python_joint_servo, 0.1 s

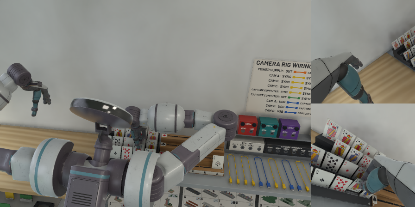R joints 139 39 -92 135 -111 100 -79, 580 -53 99, -5 -7 -100, 99 -15 -4, 0, tips 22 50 153, 25 68 155, 9 54 90. L joints 123 96 -44 128 96 -92 34, 490 450 304, 0 0 -100, -100 0 0, 119, tips 21 14 152, 30 -130 154, 6 -130 154. Torso joints 280. Camera -953 -417 1117, 89 16 -44, 20 -98 4
right.servo_j([2.422, 0.677, -1.599, 2.360, -1.944, 1.742, -1.375])
right.gripper.move(0.000)
right.move_thumb(0.022, 0.050, 0.153)
right.move_index(0.025, 0.068, 0.155)
right.move_middle(0.009, 0.054, 0.090)
left.servo_j([2.139, 1.672, -0.772, 2.240, 1.680, -1.603, 0.598])
left.gripper.move(0.119)
left.move_thumb(0.021, 0.014, 0.152)
left.move_index(0.030, -0.130, 0.154)
left.move_middle(0.006, -0.130, 0.154)
torso.move(0.280)

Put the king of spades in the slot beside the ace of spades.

right.servo_j([2.466, 0.677, -1.550, 2.312, -1.876, 1.756, -1.432])
right.move_thumb(0.022, 0.055, 0.152)
right.move_index(0.026, 0.065, 0.154)
right.move_middle(0.009, 0.054, 0.087)
